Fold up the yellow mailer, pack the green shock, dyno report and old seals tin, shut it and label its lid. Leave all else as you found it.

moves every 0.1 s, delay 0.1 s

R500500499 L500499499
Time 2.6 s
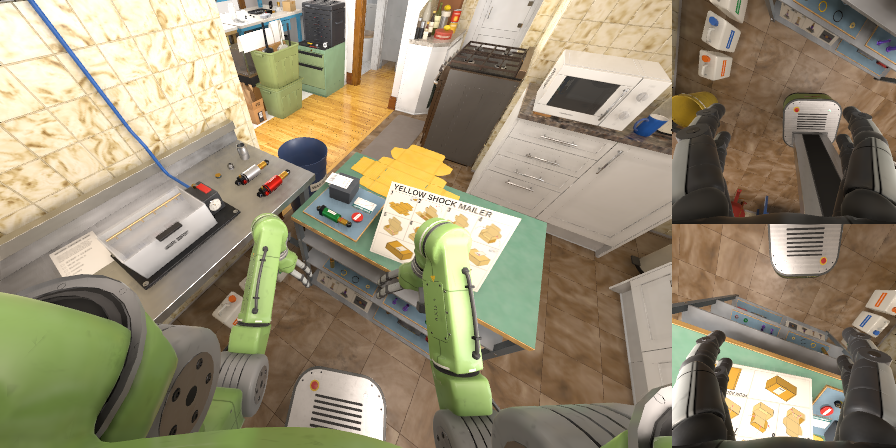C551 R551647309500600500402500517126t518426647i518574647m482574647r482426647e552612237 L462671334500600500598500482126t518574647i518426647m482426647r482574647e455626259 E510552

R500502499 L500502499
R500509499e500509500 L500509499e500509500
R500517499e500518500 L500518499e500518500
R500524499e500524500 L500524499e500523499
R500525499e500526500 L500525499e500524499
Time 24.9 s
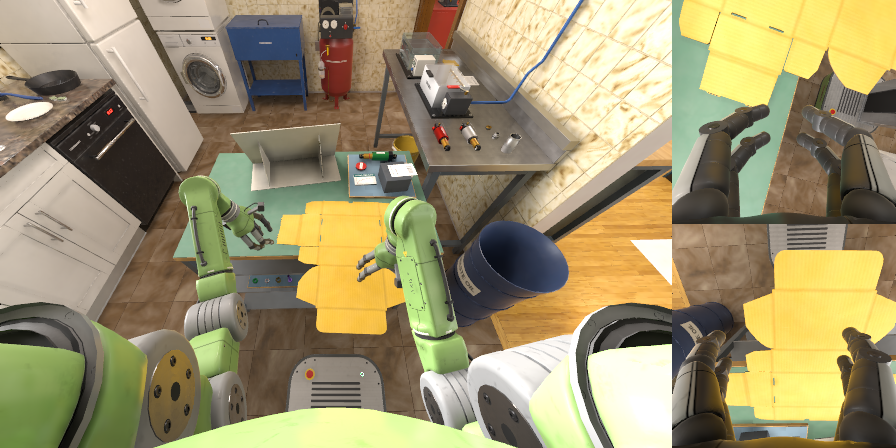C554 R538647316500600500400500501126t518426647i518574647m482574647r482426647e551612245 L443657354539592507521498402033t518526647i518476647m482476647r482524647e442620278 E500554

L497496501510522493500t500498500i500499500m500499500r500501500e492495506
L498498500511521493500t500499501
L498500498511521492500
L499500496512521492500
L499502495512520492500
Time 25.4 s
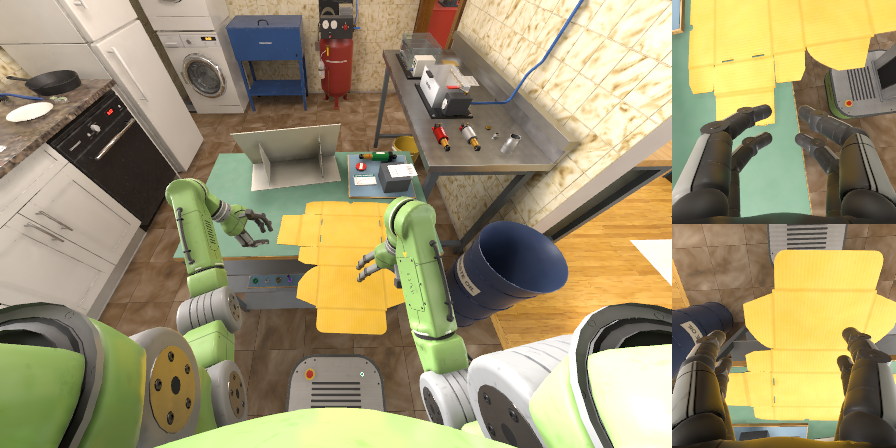C554 R538647316500600500400500501126t518426647i518574647m482574647r482426647e551612245 L442656354552585505486515402029t518523647i518478646m482478646r482522646e438619281 E500554

L500504493513519491500
L501505491513519490500
L502506489514518489500
L503507487515517489500
L504508486516516489500
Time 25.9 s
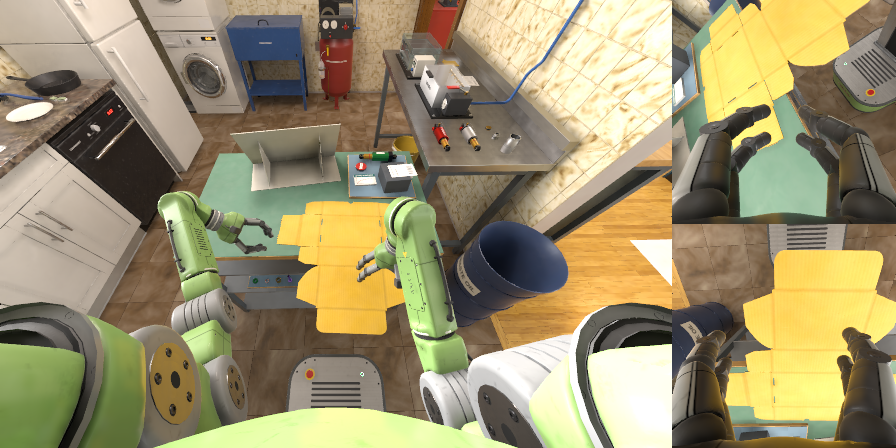C554 R538647316500600500400500501126t518426647i518574647m482574647r482426647e551612245 L443658350570572503457545422030t518523647i518477646m482477646r482523646e435621280 E500554

L505508485516514488500
L506509483517513487500
L507510482518512487500
L507510482518511487500
L508510481519509487500
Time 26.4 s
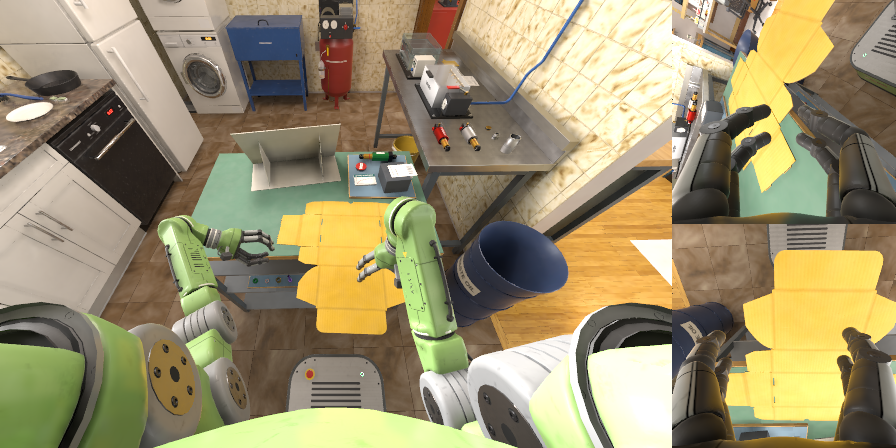C554 R538647316500600500400500501126t518426647i518574647m482574647r482426647e551612246 L446663342585553504455576453030t518523647i518477646m482477646r482523646e434626275 E500554

L509509481520507487500
L510508481521505488500
L510508481521503488500
L509506485517502490500
L506504489512501493500
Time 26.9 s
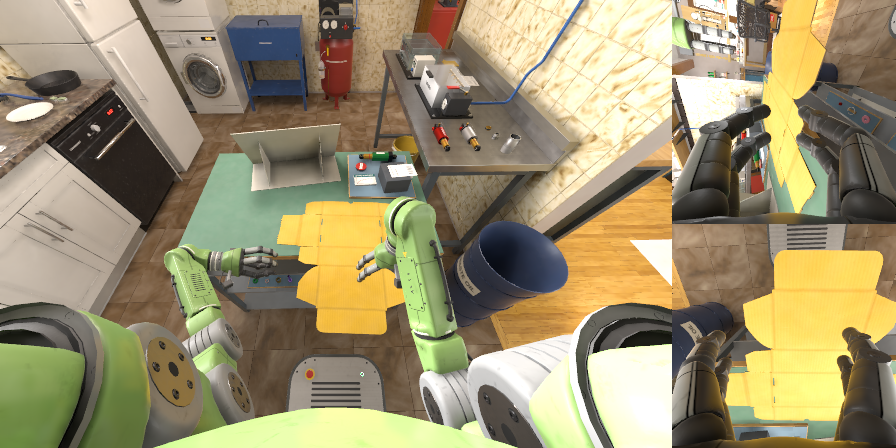C554 R538647316500600500400500501126t518426647i518574647m482574647r482426647e551612246 L451667333595529510472595489030t518523647i518477646m482477646r482523646e437632267 E500554

L503501494507500496500
hold
hold
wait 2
L501499498
hold
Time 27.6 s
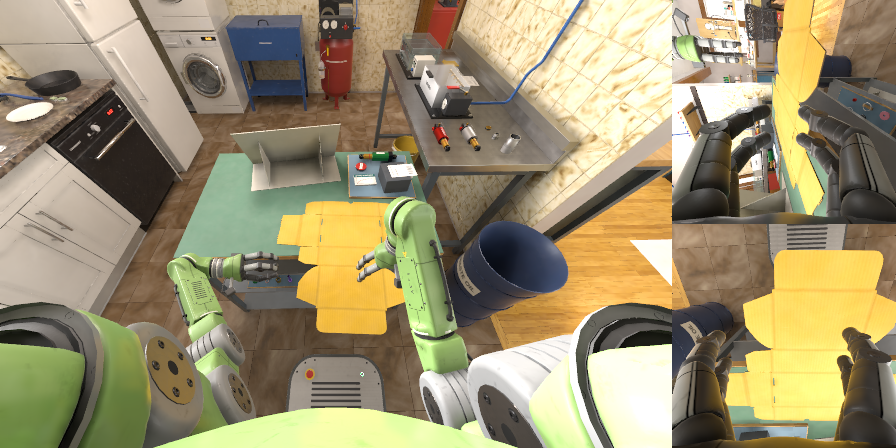C554 R538647316500600500400500501126t518426647i518574647m482574647r482426647e551612246 L452668331596524512477597497030t518523647i518477646m482477646r482523646e438634265 E500554

hold
hold
R508496508501492499500t500505500i500495500m500495500r500505500 L512516507
R515493518502485499500t500511500i500489500m500489500r500511500 L523532515
R518492523502482499500t500511500i500489500m500489500r500511500 L527537519
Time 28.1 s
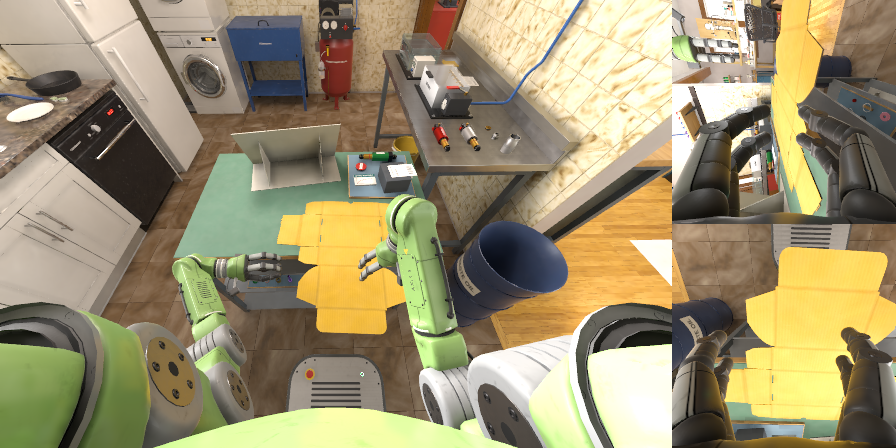C554 R540646319501600501400501493125t518430647i518570647m482570647r482430647e551612247 L455672333597523512477597497030t518523647i518477646m482477646r482523646e438635265 E500554

R518492523502481498500t500509499i500489499m500489499r500511499 L527535518500499501500
R518491522502481498500t500506500i500489500m500489500r500511500 L528525513
R518491521502481498500t500505500i500489500m500489500r500511500 L528514508
R518491520502481498500t500506500i500488500m500488500r500512500 L528505505
R518491521503481498500t500507500i500489500m500489500r500511500e502502521 L528501504e507503496
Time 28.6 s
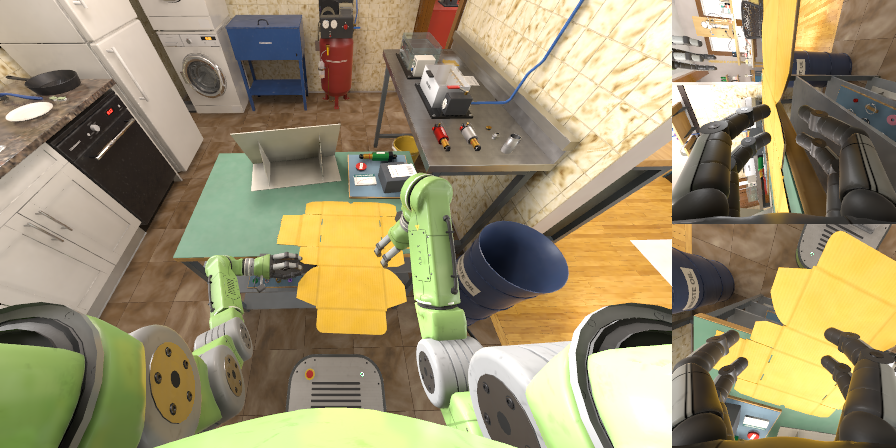C554 R549642331503600504409504460092t518443647i518552647m482552647r482448647e551609256 L470685339596524512477597497030t518523647i518477646m482477646r482523646e440639269 E500554

R518491522503481498500t500508500i500489500m500489500r500511500e502502521 L528500503
R518491522502482498500t500508500i500488500m500488500r500512500e503499520 L528499503
R517491522502482498500t500509500i500488500m500488500r500512500e504495519 L526499503
R517491522503481498500t500509500i500495500m500495500r500505500e504495518 L523499503t500497500i500503500m500503500r500497500
R517491521503481498500t500509500i500495500m500495500r500505500e505497518 L516499501t500495500i500505500m500505500r500495500
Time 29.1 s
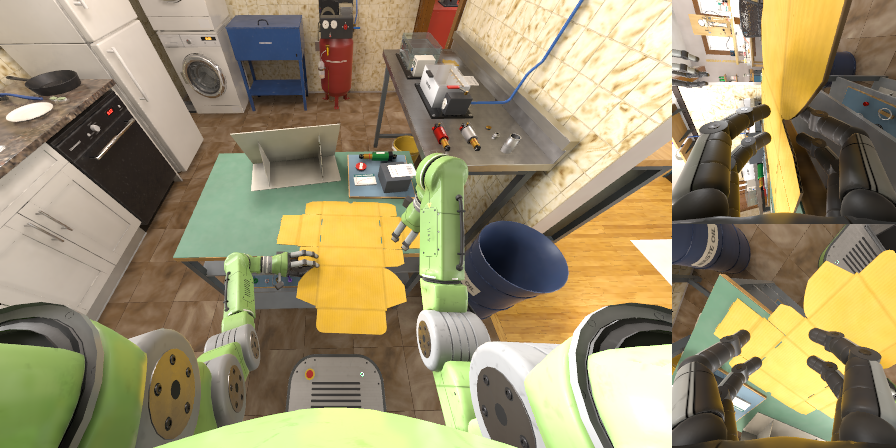C554 R557638342504600507425508434065t518455647i518536647m482536647r482464647e552607267 L483686341596524512476597497030t518523647i518477646m482477646r482523646e445640267 E500554

R518491521503481498500t500511500i500496500m500496500r500504500e506498519 L508499499t500495500
R518491521502481498500t500502500i500495499m500495499r500505499e506496519 L502499499t500495500i500505500m500505500r500495500
R517491522502482498500t500507499i500486497m500486497r500514497 Lt500495500i500505500m500505500r500495500
R517491522503482498500t500504500i500499500m500499500r500501500 Lt500495500i500505500m500505500r500495500
R517491522503481498500t500506499i500495499m500495499r500505499 Lt500495500i500505500m500505500r500495500
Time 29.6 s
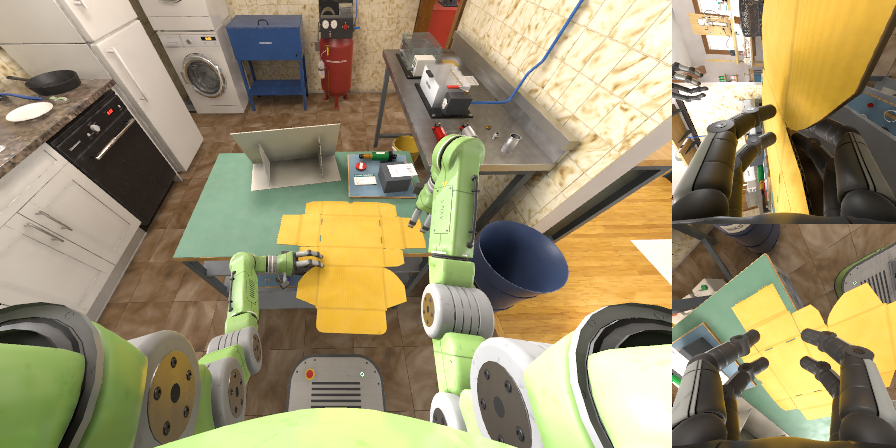C554 R568633355503599512456512411040t518468646i518524645m482524645r482476645e555604277 L487685342596524512476597497014t518514647i518484647m482484647r482516647e447640266 E500554

R518492521503481498500t500501500i500506501m500506501r500494501 Lt500495500i500505500m500505500r500495500
R518491521503481498500 Lt500495500i500505500m500505500r500495500
R518491521503482498500 Lt500495500i500505500m500505500r500495500
R516492520502483498500 Lt500499500i500505500m500505500r500495500
R510494512502489499500 Li500505500m500501500r500495500
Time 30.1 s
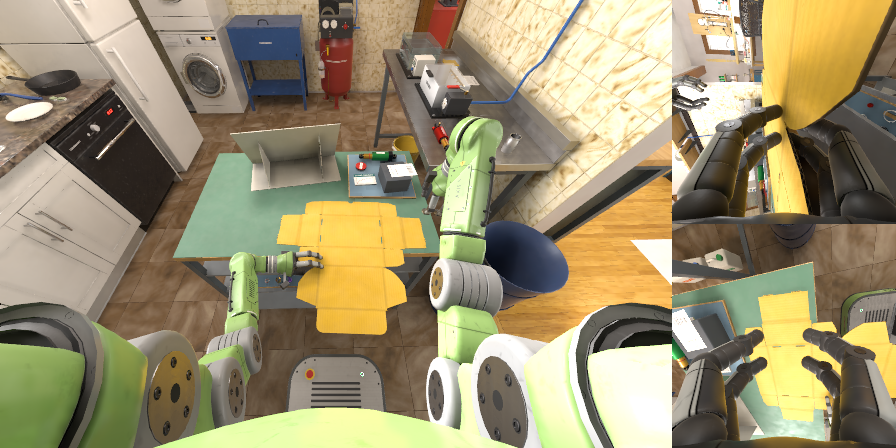C554 R577629367501599516489516402043t518470646i518529646m482529646r482471646e560599287 L487685342596524512476597497001t518508647i518491647m482491647r482509647e447640265 E500554

Lt500493497i500508496m500508496r500493496
Lt500486494i500515492m500516492r500485492
L500499499t500482491i500522487m500523487r500478487
Li500521488m500522488r500479488
hold
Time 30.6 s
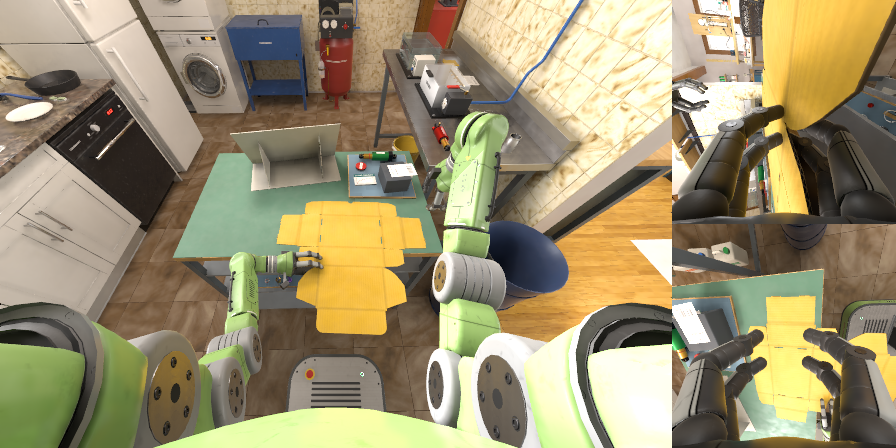C554 R579628369501598518496518402043t518470646i518530646m482530646r482470646e562598290 L487685342596524512476597497000t518507647i518493646m482493646r482507646e447640266 E500554

R500500500 Li500520489m500521489
hold
L500497499496500500500
L499491500488500500500
L499487502482500499500
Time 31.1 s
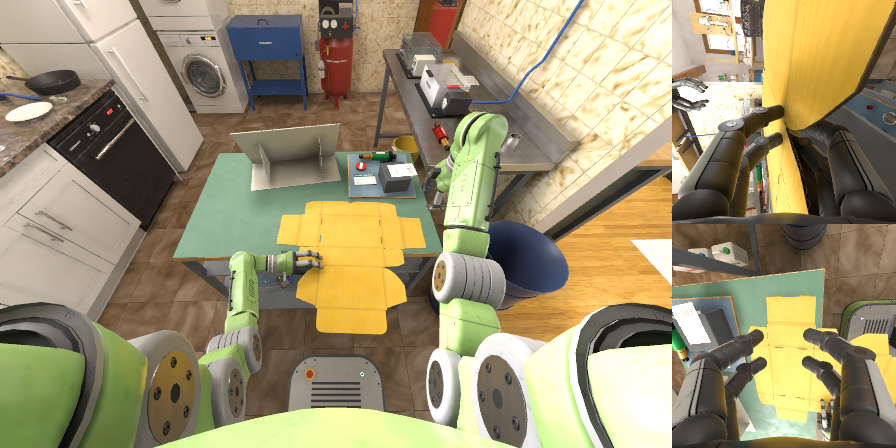C554 R579628370501598518495518402043t518470646i518530646m482530646r482470646e562598290 L487684342596524511476597492000t518507647i518494646m482493646r482506646e446640266 E500554

L499487503480500499500
L500488503480499499500
L500489503480499499500r500481490
L500489504480499499500
L500490505480500499500
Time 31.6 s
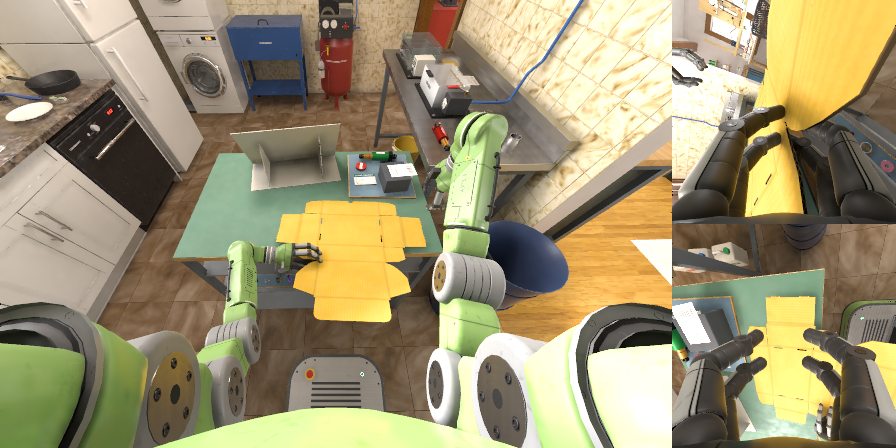C554 R579628370501598518495518402043t518470646i518530646m482530646r482470646e562598290 L487678344597526503478589459000t518508647i518495646m482491646r482505645e446638270 E500554

L500490506479500499500i500518490r500484491
L500490507479499500500i500516491m500524488
L500490508479499500500
L501492508479499500500
L501492508479499499500
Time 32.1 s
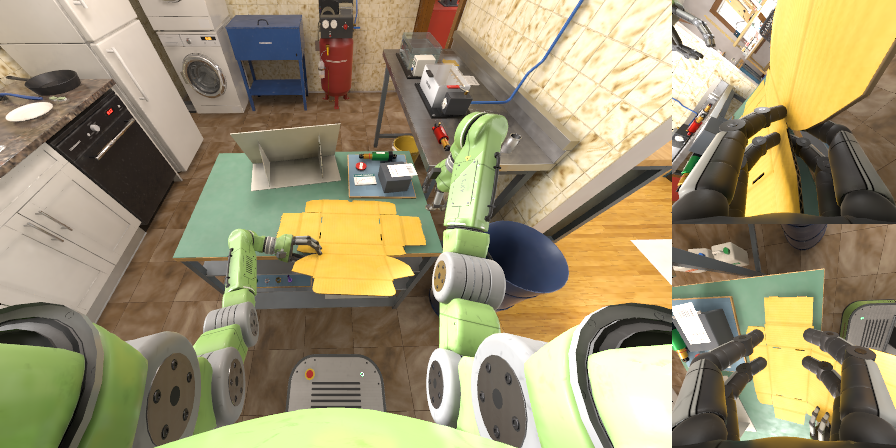C554 R579628370501598518495518402043t518470646i518530646m482530646r482470646e562598290 L487673347597525495479569430000t518509647i518496645m482490646r482504645e444634278 E500554

L500492509479498499500
L500493509479498500500
L500494510479496499500
L500495510480495499500t501481490i500515492r500485492
L500496510480494499500
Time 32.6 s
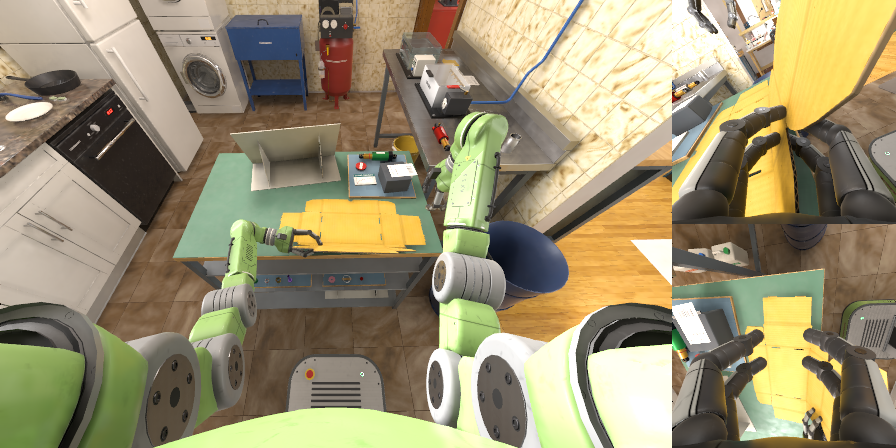C554 R579628370501598518495518402043t518470646i518530646m482530646r482470646e562598290 L487670352597520491484540410000t518509647i518496645m482490646r482504645e443629287 E500554

L500496510480494499500
L500497510480494499500
L500498510480494500500
L500499510480494501500
L500500510481493502500
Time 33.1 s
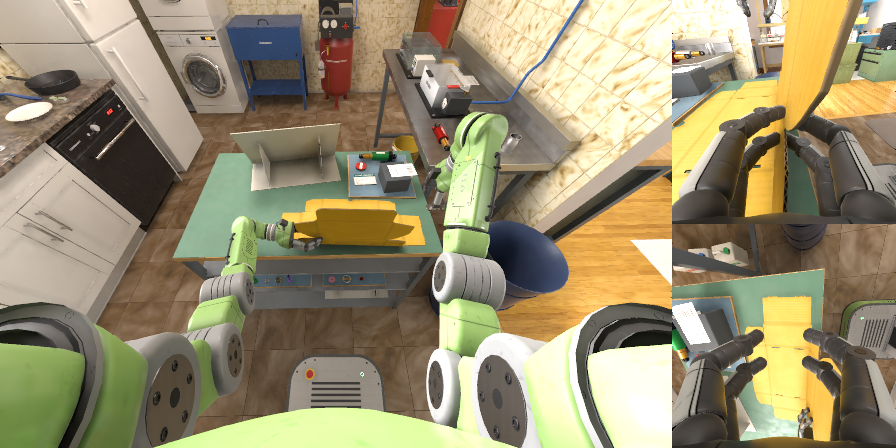C554 R579628369501598518495518402043t518470646i518530646m482530646r482470646e562598290 L487668358598517494493506400000t518508647i518495645m482490647r482504645e441625293 E500554

L500500510481493502500
L500502510481493502500
L500503510480493503500
L500504509480493503500i500517491m500526486r500486493
L500506508480494504500
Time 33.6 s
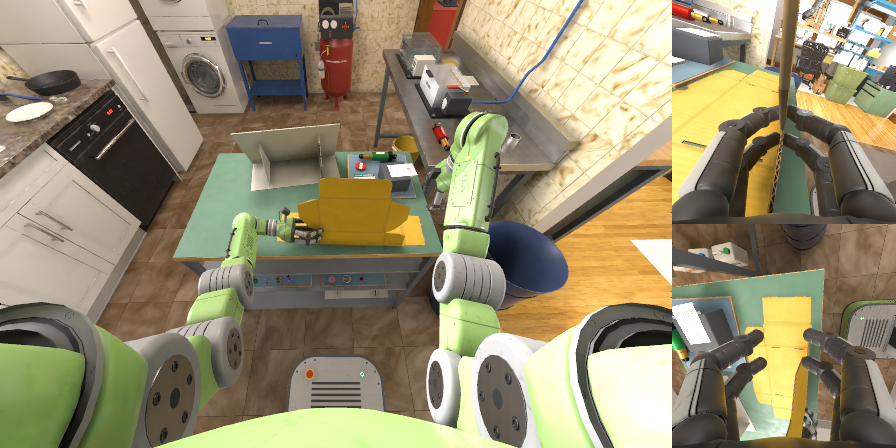C554 R579628370501598518495518402043t518470646i518530646m482530646r482470646e562598290 L488668364598518500504476403000t519508646i518494646m482490647r482504645e441622297 E500554

L500507508481494505500
L500508507481494505500
L500509506480494506500
L500509506480495506500
L501509506481495507500t499484492i500520490r500484492
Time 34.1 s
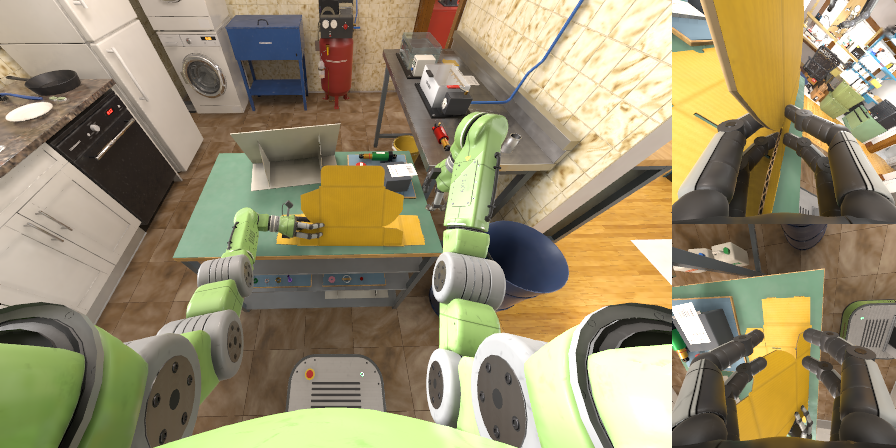C554 R579628370501598518495518402043t518470646i518530646m482530646r482470646e562598290 L488671370596526503518442420000t519506646i518493646m482492646r482505646e441619301 E500554

L501509505482495508500
L501508505484494509500i500521489r500483491
L501508504485493511500
L501510504484494512500i500519490
L502514504482495512500i500517491m500524486
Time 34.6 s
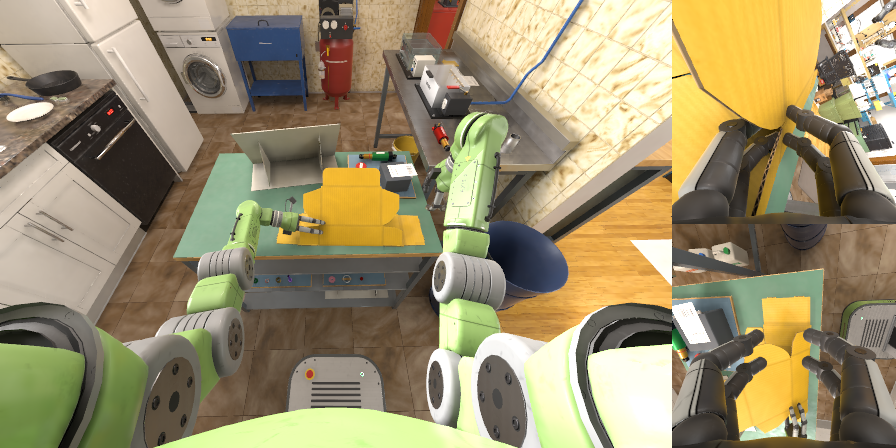C554 R579628370501598518495518402043t518470646i518530646m482530646r482470646e562598291 L488674375592540504535425443000t519509646i518495645m482492647r482506646e442615305 E500554

L502515504485497510500t500481492i500519489m500523487r500480489
hold
L503515500495500504500
hold
hold
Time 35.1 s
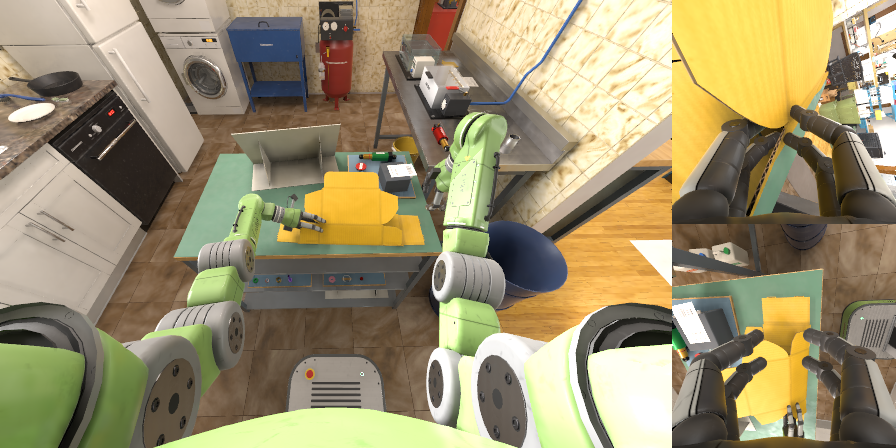C554 R579628371501598518495518402043t518470646i518530646m482530646r482470646e562598292 L488674377589547501542421455000t518513647i518498645m482491647r482507646e443612309 E500554

Re500499500 L503514498e504509497
hold
hold
hold
hold
